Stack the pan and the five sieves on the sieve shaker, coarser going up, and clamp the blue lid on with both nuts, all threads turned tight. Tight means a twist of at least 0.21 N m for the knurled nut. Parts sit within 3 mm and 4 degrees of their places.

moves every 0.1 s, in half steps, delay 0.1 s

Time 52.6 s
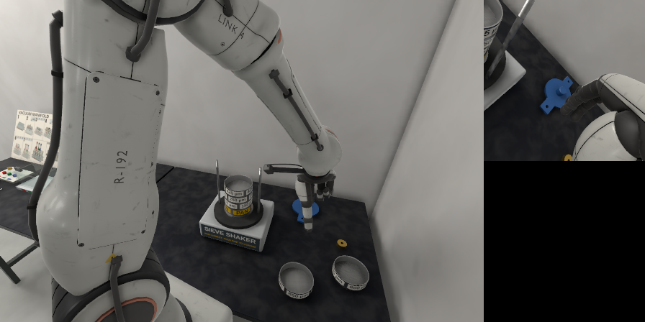C531 R555623377513598488524509597115t521498677i534634678m509634678r486557594l470555585e481489306

R561536452504500495500
R561540449504500495500
R566544445503500494500
R569548446505498493500
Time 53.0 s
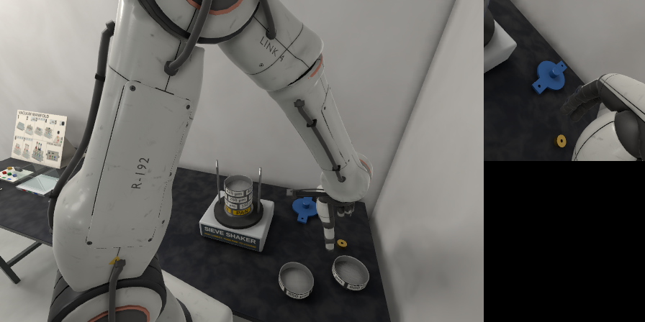C531 R569632367516598491524505597115t521498677i534634678m509634678r486557594l470555585e492492307

R566556445506498494500
R558556451504500495500
R538550469
R518540483500500496500
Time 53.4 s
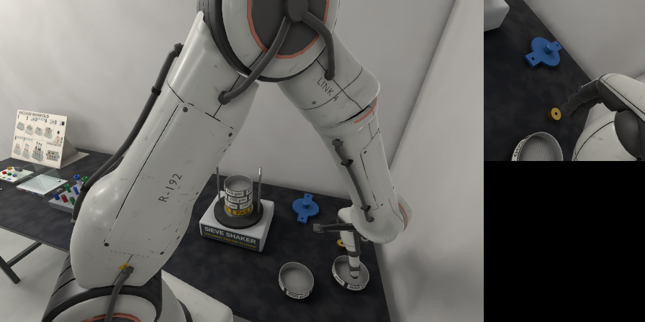C531 R584644356518598495524501597115t521498677i534634678m509634678r486557594l470555585e507500305

R504522495
hold
hold
hold
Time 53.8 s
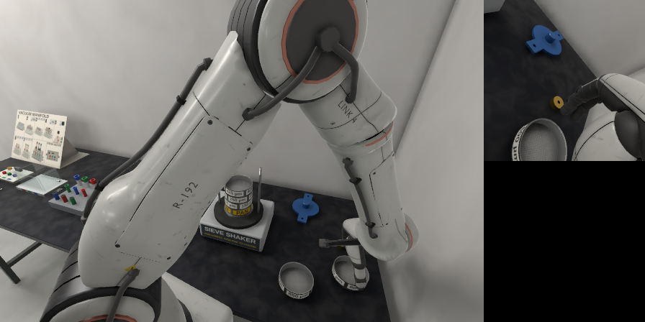C531 R587650354520598495524500597115t521498677i534634678m509634678r486557594l470555585e512504306

hold
R497498499
R496498500
R494496501
hold
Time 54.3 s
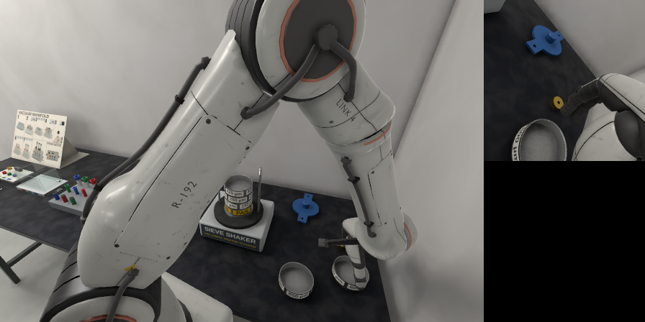C531 R586650354520598495524500597115t521498677i534634678m509634678r486557594l470555585e512503306

hold
hold
R497518499
R497534499t500502500i500498500m500498500
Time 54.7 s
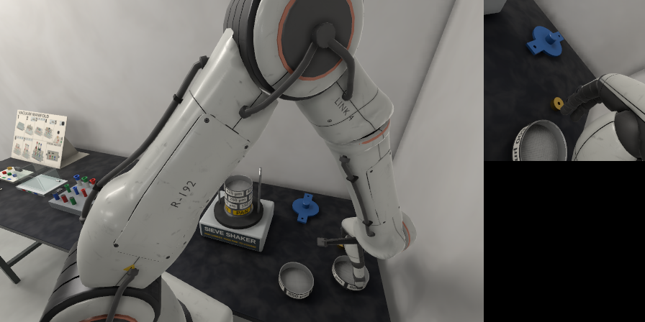C531 R586650354520598495524500597115t521498677i534634678m509634678r486557594l470555585e511503306

R497542499i500499500
R497540499t500507501i500497500m500496500r500500497l500501498
R497534499t500503500i500496500m500496500r500499500l500500501
R498522501t500508500i500491500m500491500l500500501
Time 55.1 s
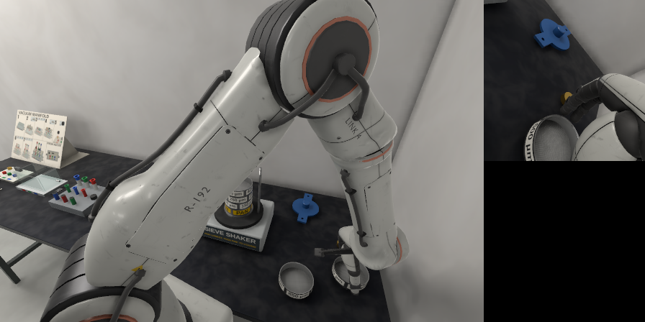C531 R586659354520598495524500597108t521502677i533632678m509631678r486557593l470556584e517508307

R498510501t500508499i500488500m500489500r500500501
Rt500509500i500495500m500495500
R499498498t500499500i501500500m501500500
Rt500506500i500498500m500498499r500500499l500500498
Rt500513500i499494500m500493499r500500496l501500496
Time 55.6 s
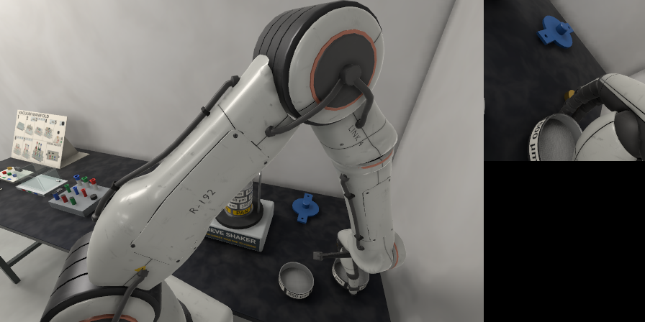C531 R586661354520598495524500597097t522507677i534624678m509625678r486557593l470555585e519510308

Rt501518500i499491500m500491499
R497494499r500500496l501501496
R498482501t501518500i499490500m500489499r500500496l501501496
R496464502r500500496
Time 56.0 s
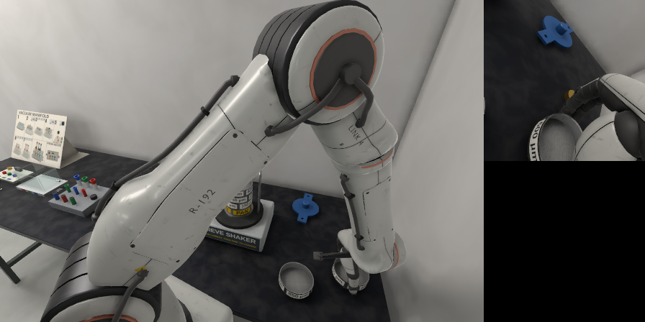C531 R586661354520598495523500597093t522509677i534623678m509624678r486557589l470556580e519510308

R487440505r500501496l500501497
R471424509t500519499m500490499r500501496l500501497
R457416516
R446412522r499501496l500501497
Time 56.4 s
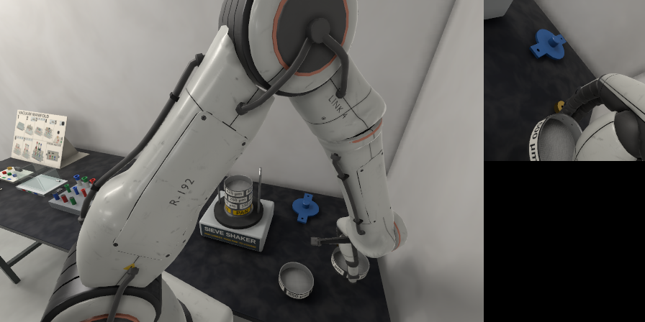C531 R582647356521598495524500597093t522508677i534622678m509623678r487558584l470558576e510502306

R438416524
R432418525
R430422526r500502499l500501498
R431426528
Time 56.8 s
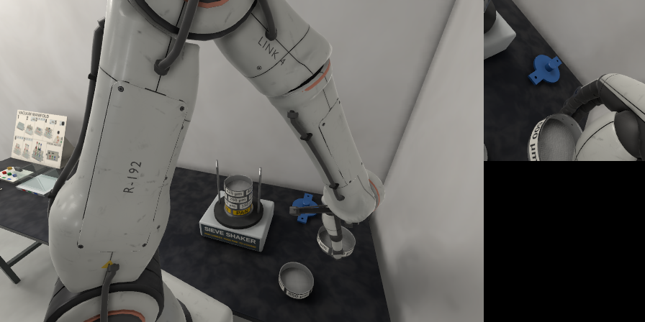C531 R568629361521598495524500597093t522508677i534622678m509623678r486558581l469558573e490491303

R429426528
R430430526499502503500r499502499
R432434525
R436438525
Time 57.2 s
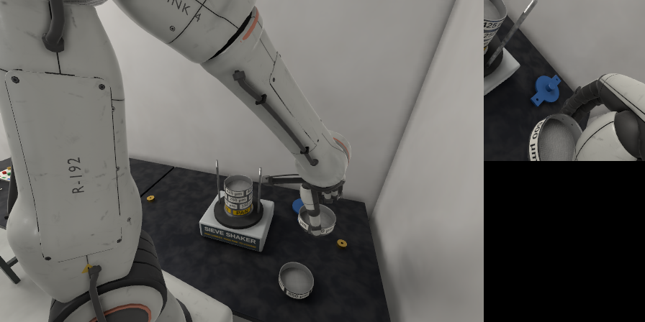C531 R553614367521598495525500597093t522508677i534622678m509623678r486561580l469559572e471485297

R438444524
R440448523
R440448523
R441450520
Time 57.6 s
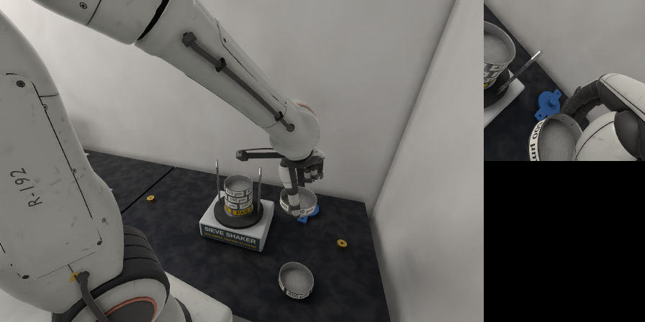C531 R540601372521598495525500597093t521508677i534622678m509623678r485561579l469559572e456484288

R441454520501502502500
R439456521
R437460522
R434462526499502503500
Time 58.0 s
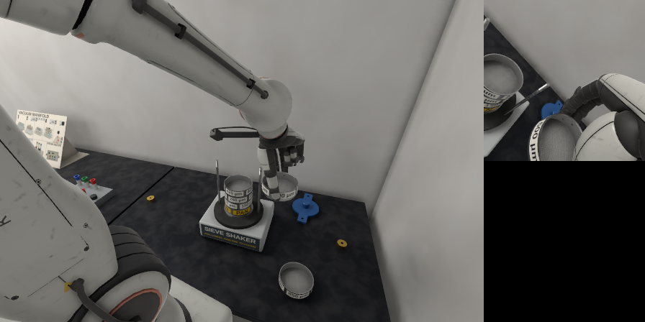C531 R526592377521598495526499597093t521508677i534622678m509623678r485561579l469559572e447486278

R433468527
R435476527500502500500
R435486532500502500500
R436494536501502502500
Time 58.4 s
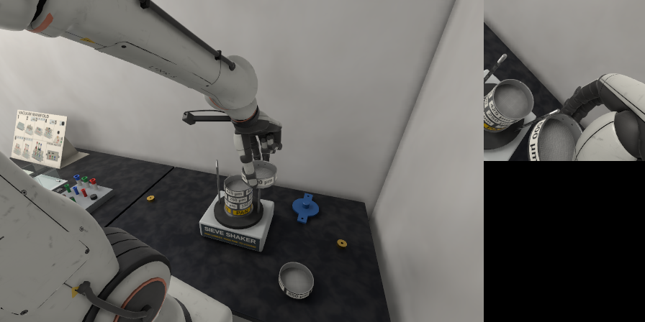C531 R511586383521598494527500596093t521508677i533622678m509623678r485561579l469559572e446488269

R441506542501502502500
R447518550499504503500
R458536563
R473548569501502502500
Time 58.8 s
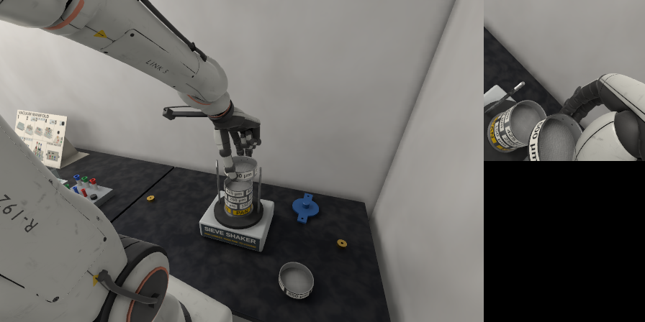C531 R499588393521598493530500595093t521508677i534622678m509623678r485561579l469559572e453487271

R489560569503504501500
R505564561
R509560538
R508546516
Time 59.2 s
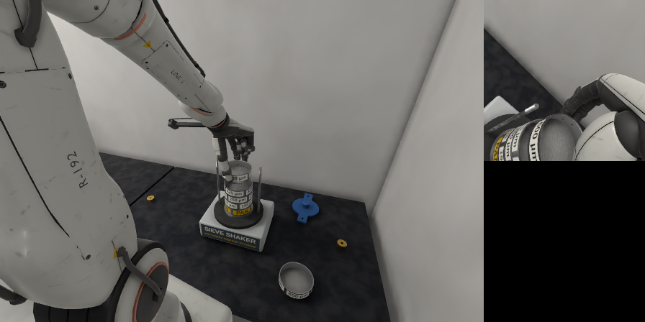C531 R497601407520598492532501595093t521508677i534622678m509623678r485561579l469559572e459484290

R505522502503500501500
hold
hold
hold
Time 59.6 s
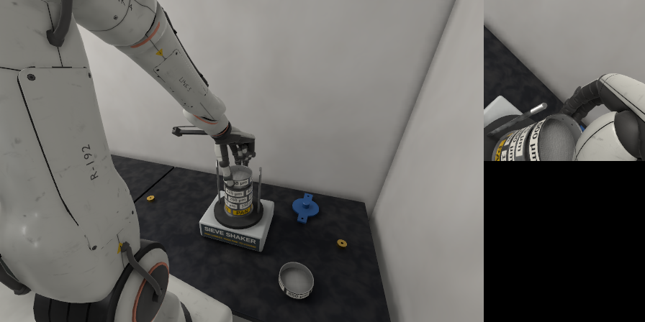C531 R497606409520598493532500595093t521508677i534622678m509623678r485561579l469559572e461485297

hold
hold
R503500496
R505500497
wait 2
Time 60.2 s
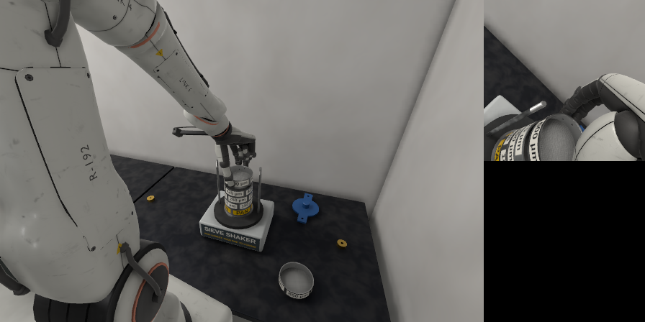C531 R498606408520598493532500595093t521508677i534622678m509623678r485561579l469559572e461485296

hold
R499502498501500502500
R497510499
R499516498
R499516498
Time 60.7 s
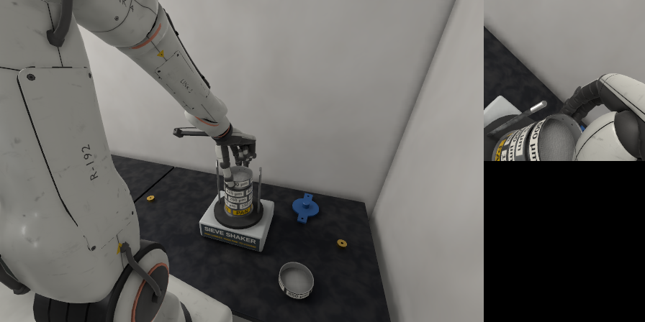C531 R498607408519598494532500595093t521508677i533622678m509623678r485561579l469559572e461485297

hold
hold
hold
hold
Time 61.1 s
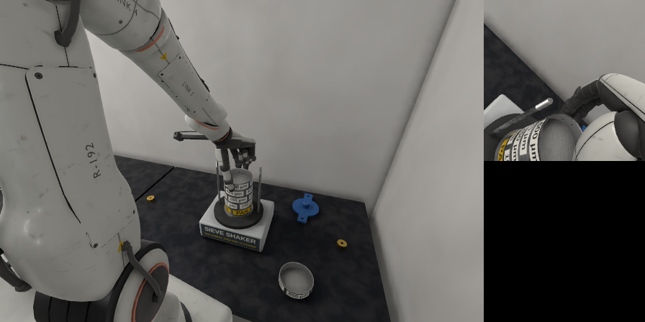C531 R498609409519598494532500595095t522507677i534622678m509624678r485561579l469559572e461485298

Rt501510500i500496500m500495500
Rt500499500i500499500m500499500
Ri500501500m500501500
R502496499
R502478499t500501500i500501500m500501500
R502458499t500499500i500502500m500502500
R512454496501500502500t500493500i500509500m500508500r500499502l500499502
R523464492502500504500t500491500i500510500m500510500r500500505l501497507
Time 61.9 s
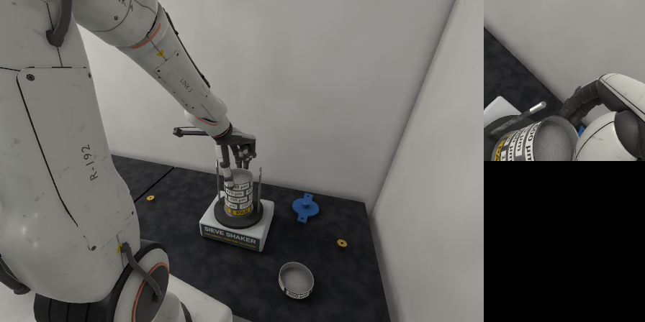C531 R498605409519598494532500595097t522506676i534624678m509625678r485561579l469559572e460484296

R538474487501500506500t500494500m500507500r500498505l501498505
R548482484501500506500r500497509l501498508
R551492480501500506500
R547498477501500506500t500501500r500501505l501499506
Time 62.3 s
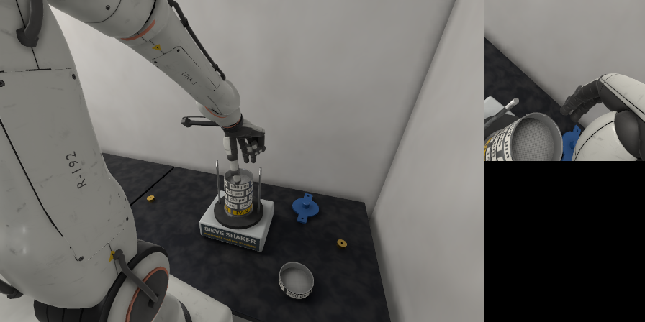C531 R505599406515599495532500595115t522498677i534634678m509634678r486559586l469557578e460484292

R543504475501498506500r500500503
R540508472500498504500r500500503
R537512471500498504500r500499502
R534516471500496504500
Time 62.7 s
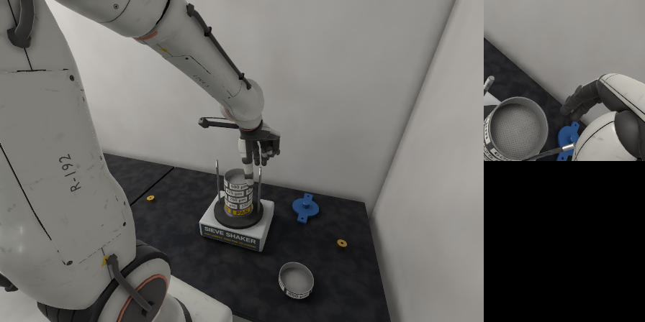C531 R515600401511599496531501595114t521499677i534634678m509634678r486558593l470555584e460484292

R534520466500496504500
R533522464500498504500
R532522463500496504500
R530524462
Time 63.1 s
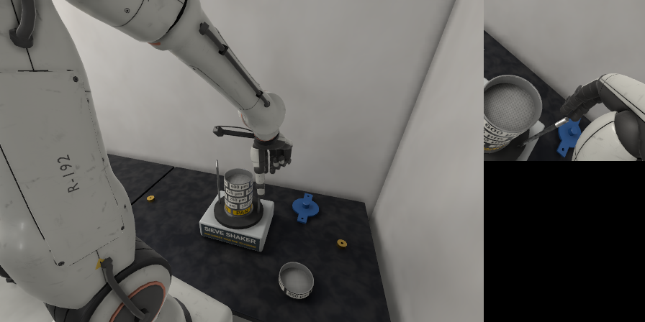C531 R522604395507600496528502596114t521499677i534634678m509634678r486558593l470555584e462484294

R529528460502496504500
R529532456500494504500
R528536451499492503500
R527540448501492502500
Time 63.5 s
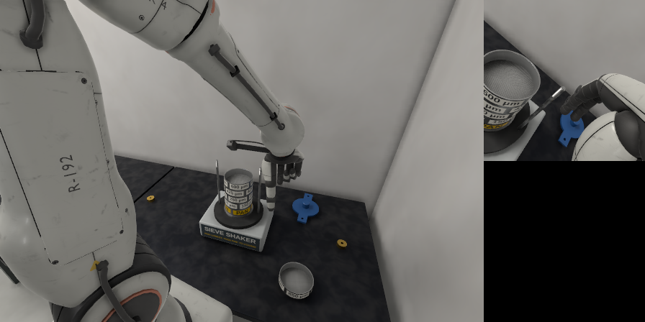C531 R528610386504600497524502597114t521499677i534634678m509634678r486558593l470555584e464485295

R525544444502492504500
R526548439500492504500
R529558430499490503500
R527562427501488502500
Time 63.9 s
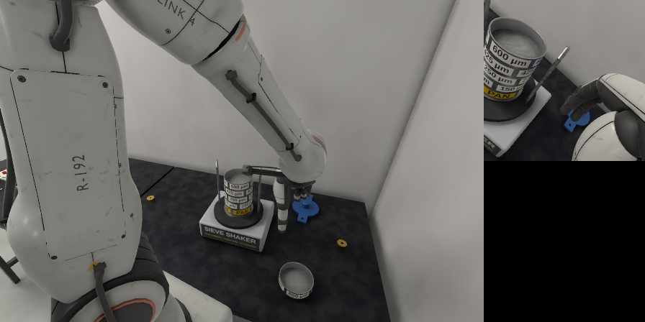C531 R534620374501600498518501598114t521499677i534634678m509634678r486558593l470555584e471485298

R525566423501488502500
R524566426500490500500
R520572431500492500500
R515572442500494500500
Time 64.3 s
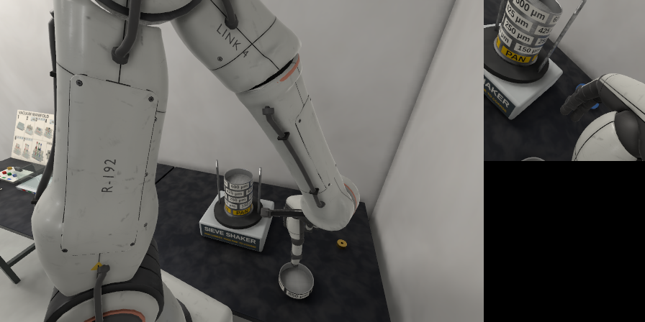C531 R540635357499600500510500600114t521499677i534634678m509634678r486558593l470555584e485489300

R507560462499496498500
R503548480
R500524496
hold
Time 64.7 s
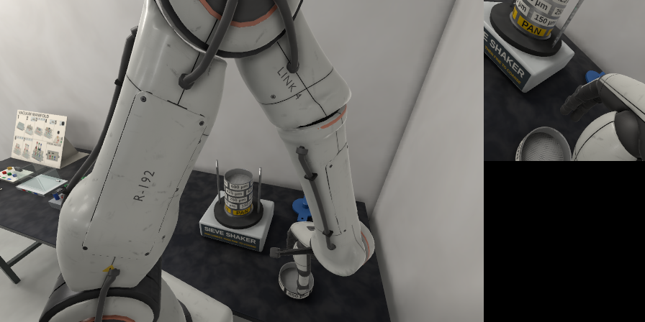C531 R543649349499600501507499600114t521499677i534634678m509634678r486558593l470555584e499494301

hold
hold
hold
hold
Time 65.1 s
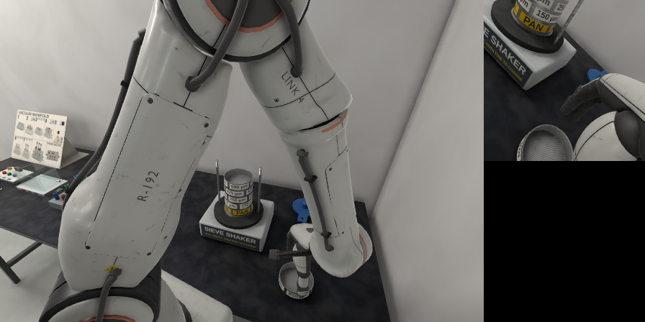C531 R543649349500600500507500600114t521499677i534634678m509634678r486558593l470555584e499495301

R497498499
R496498500
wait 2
R500500500
hold
R499508498
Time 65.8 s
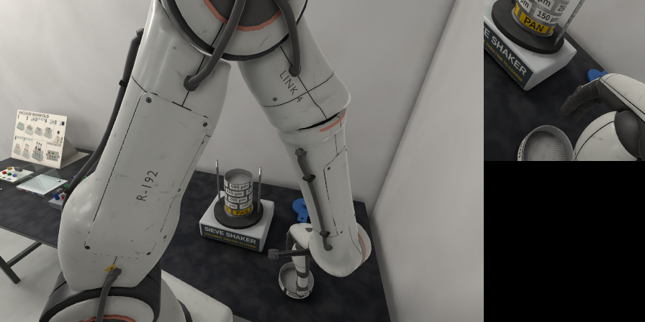C531 R542649349500600500507500600114t521499677i534634678m509634678r486558593l470555584e499494302

R500526496
R500540496t500502500i500499500m500499500
R499546498t500508501i500497500m500496500r500500499l500500499
R499538498t500505500i500495500m500495500r500500501l501500500
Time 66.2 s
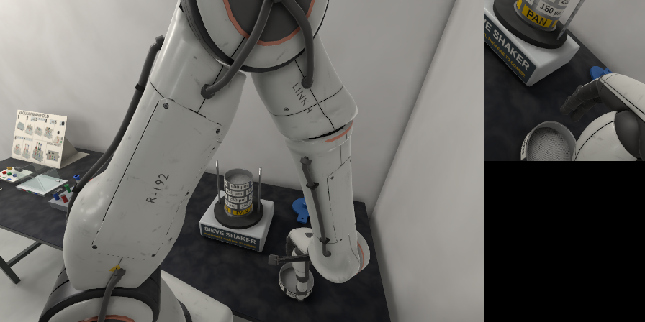C531 R542655348500600500507500600113t521499677i534634678m509634678r486558593l470555584e504497303

R499528498t500509500i500491500m500490500
R499516498t500509500i500488500m500488500
Rt500504500i500498500m500497500r500500499
Rt500510500i500497500m500496499r500500496l500500497
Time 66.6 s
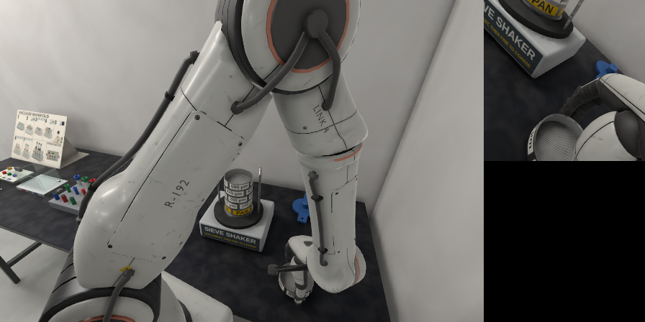C531 R542661348499600500507500600096t522508677i534624678m509625678r486557594l470555584e510501304

Rt500518500i499495500m500494499l501500496
Rt500517500r500500496
Rt501518499i499491500m500489499r500500496l501501496
Ri499490500r500500496
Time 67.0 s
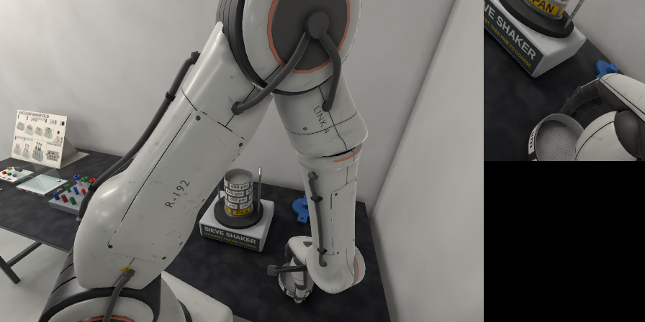C531 R542661348500600500507500600094t521510677i534625678m509626677r486557590l470555581e510501304

R498492501r500501496l501501497
R500480500r500501496l500501497
R497458504500498500500
R493436508500496500500r499501496l500501497
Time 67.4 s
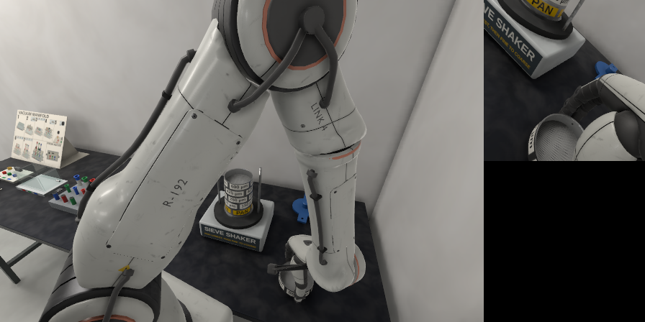C531 R542660348500600500507500600093t522509677i533624678m509625677r486558585l470557577e508500304

R485418519500494500500
R479406529500492500500r500501497l500501498
R474404536500490500500
R469404539501488502500r500502498l500501499
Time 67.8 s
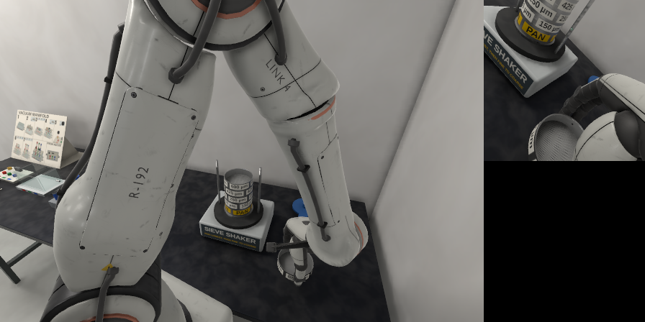C531 R540643352501600500502500600093t522509677i533624678m509625678r486559581l469558574e492492301

R461406541499490503500
R458408540499492503500
R452412541501492502500
R449416541501494502500
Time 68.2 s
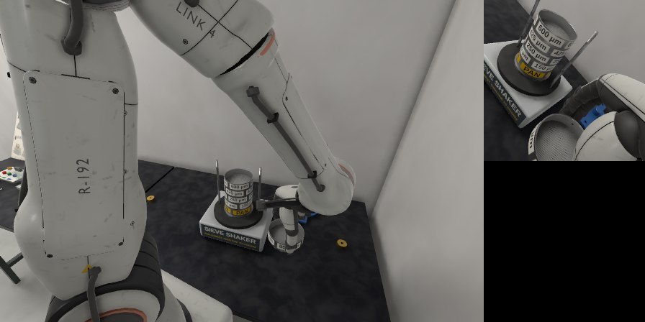C531 R532622361501600500495501600093t522509677i533624678m509625677r486560580l469559573e473486296

R443418542
R438422542
R435428544502504504500
R432436547501508502500
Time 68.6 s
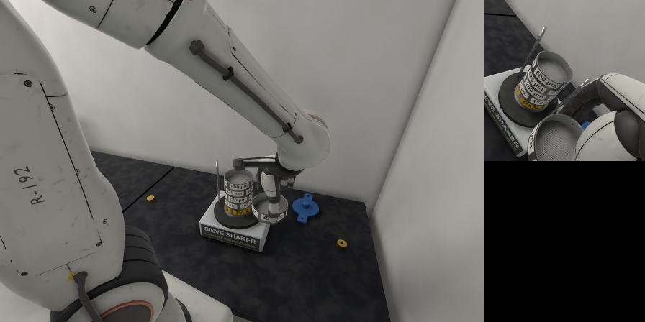C531 R519605370501600499492501600093t522509677i533624678m509625678r486560580l469559573e456484288

R434448551501510502500
R441460556501512502500
R451474557501514502500
R458486558503514501500
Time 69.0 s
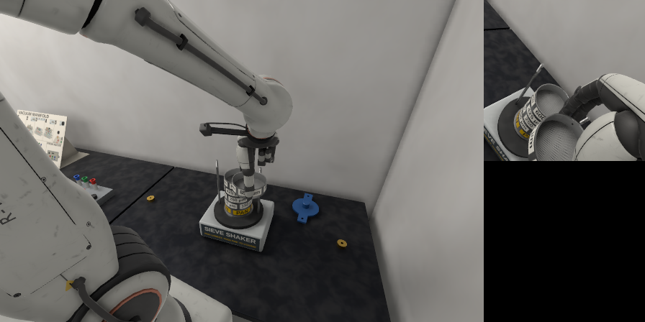C531 R505593381501600499500501600093t522509677i533624678m509625678r486560580l469559573e449486278

R468496560503516501500
R475502561503516501500
R486510564503516501500
R498518569503518501500
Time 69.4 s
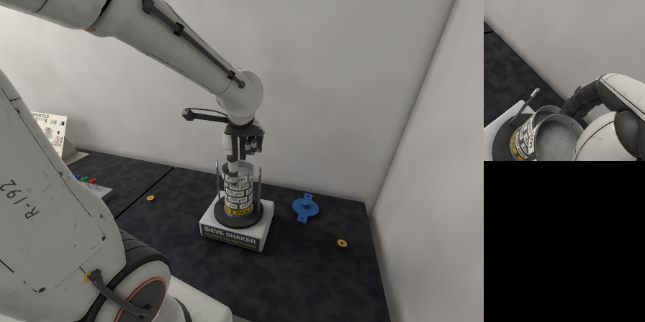C531 R497592395500600499512501599093t522509677i533624678m509625678r486560580l469559573e453485280

R505526561503516501500
R508528541502510499500
R509522520
hold
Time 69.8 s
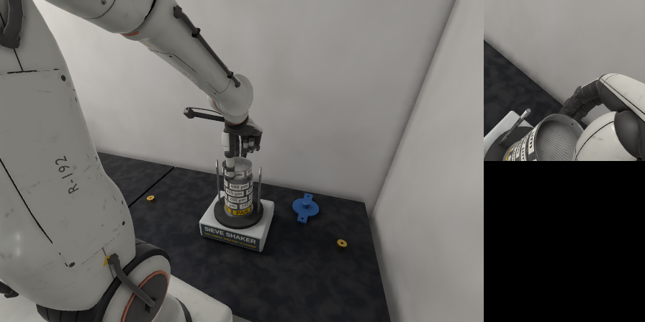C531 R497597407500600499523501597093t522509677i533624678m509625678r486560580l469559573e459484291

hold
hold
R501500497
hold
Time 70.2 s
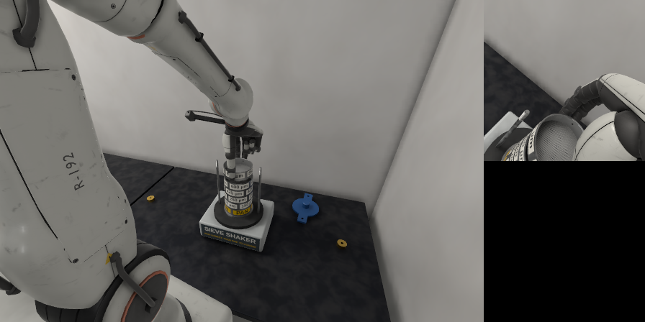C531 R498598408500600500523500597093t522509677i533624678m509625678r486560580l469559573e460484292

hold
R503500496
hold
hold
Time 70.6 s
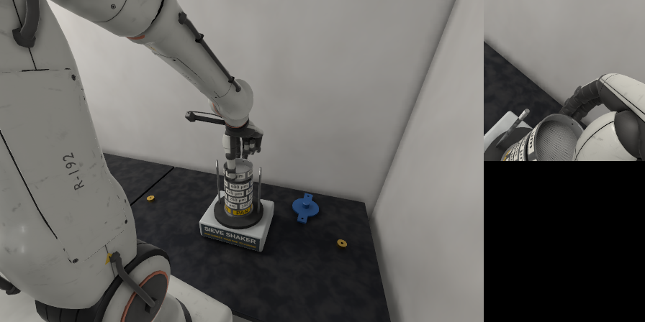C531 R498599408500600500523500597093t522509677i533624678m509625678r486560580l469559573e460484292

hold
R499504498501502502500
R499510498504502503500
R501516497503500501500
R501516497
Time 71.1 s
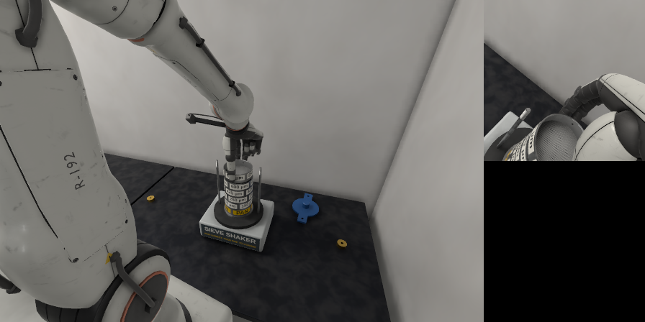C531 R498600408499600501524499597093t522509677i533624678m509625678r486560580l469559573e460484293

R499510498
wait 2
Rt500509500i500496500m500495500
R499500498t499500500i500499500m500499500
Rt500499500i500501500m500501500
Rt500499500i500502500m500502500
Rt500499500i500503500m500502500
